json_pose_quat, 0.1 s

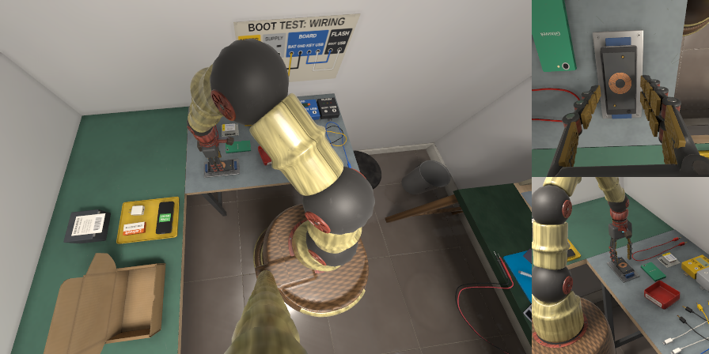R 482 287 71, 0 0 -100, -99 13 0, 62. Camera 33 181 878, 37 -10 -92, -24 -97 0
{"arm": {"position": [0.482, 0.287, 0.071], "rotation": [0.001, 0.659, -0.752, 0.000], "gripper": 0.062}}

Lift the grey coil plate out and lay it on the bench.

{"arm": {"position": [0.481, 0.285, 0.060]}}
